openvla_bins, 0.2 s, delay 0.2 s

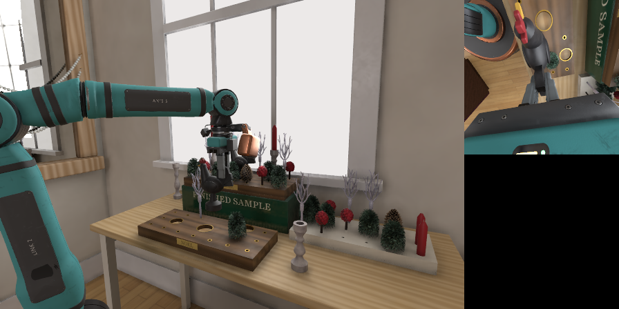R -27 62 816, 3 99 14, 50 -13 85, 14. Camera 445, -2 -99 -15

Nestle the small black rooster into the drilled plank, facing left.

122 150 143 128 128 128 15
